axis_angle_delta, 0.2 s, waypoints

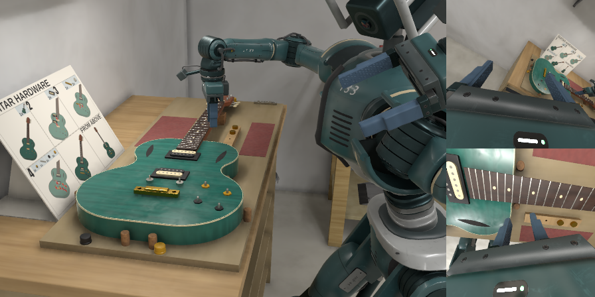R 399 -360 126, 0 0 -100, 17 -99 0, 38. L 180 347 411, 89 -7 -46, 4 -97 24, 110. Base. Camera 357 994 616, 1 -92 -39, -100 -1 1

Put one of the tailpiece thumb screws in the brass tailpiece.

right position: -3.9 -9.0 -2.0; rotation: 0.01 0.00 1.00 17.3
left position: 0.0 0.0 0.0
base: 0.0 0.0 0.0
